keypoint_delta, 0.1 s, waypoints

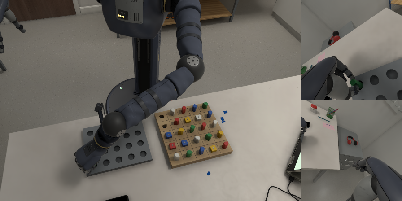R -472 464 638, 0 100 0, -30 0 -96, 96, tips 15 -12 123, 21 106 124, 4 106 125, -13 107 122, -28 104 102. L -199 739 313, 0 100 0, 89 0 46, 6, tips 15 -32 125, 15 -60 126, 7 -44 74, -10 -40 66, -21 -39 60. Camera 1526, 1 78 63, 100 -1 0

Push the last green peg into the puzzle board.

R500500500 L508463505494500497504500502t501482494i503515494m500500495r500500495l502500495
